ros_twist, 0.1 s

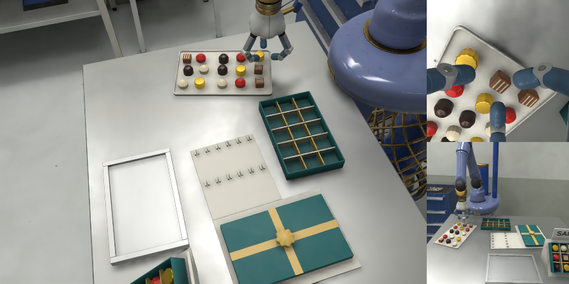R 395 -15 950, 0 -1 -100, 9 100 -1, 41, tips 0 -33 136, 22 13 133, -23 13 133. Camera 581 743 1657, -2 -58 -82, -99 12 -6

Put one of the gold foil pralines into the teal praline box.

twist: {linear: {x: 0.019, y: -0.114, z: -0.028}, angular: {x: 0.02, y: 0.01, z: -0.07}}
gripper: {position: 0.032}
thumb: {thumb_x: 0.000, thumb_y: 0.015, thumb_z: 0.001}
index: {index_x: 0.000, index_y: 0.000, index_z: 0.000}
middle: {middle_x: 0.000, middle_y: 0.000, middle_z: 0.000}
